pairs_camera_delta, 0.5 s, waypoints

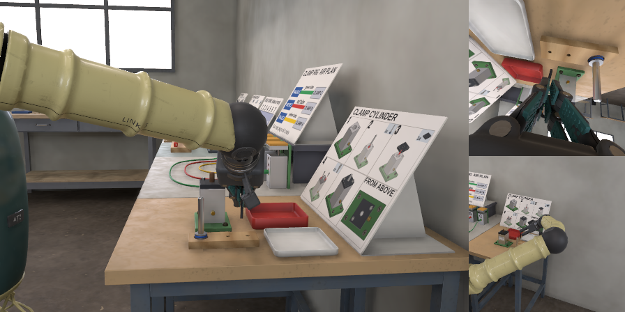R 15 73 835, 3 48 88, -100 -4 6, 5. Camera 315, 1 -99 -16

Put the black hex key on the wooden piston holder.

position x=+16 y=+28 z=-11 rotation rx=+7.0 ry=-10.2 rz=-2.2 grip=-4
